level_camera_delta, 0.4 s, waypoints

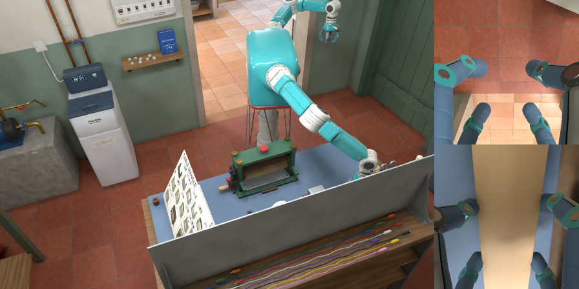R 551 1229 960, 2 100 0, -51 1 -86, 67, tips 0 -39 123, 43 0 126, 0 41 123, -40 0 123. L 629 983 1995, 0 100 1, -45 0 -89, 51, tips 0 32 123, 32 0 123, 0 -32 123, -32 0 123. Base. Camera 1292, -6 67 74, 100 8 0

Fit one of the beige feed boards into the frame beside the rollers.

R511416551501485499484t500508498i481501497m497473492r527501491 L500500500500500500499t500500500i501500500m500500500r500500500 B500500500
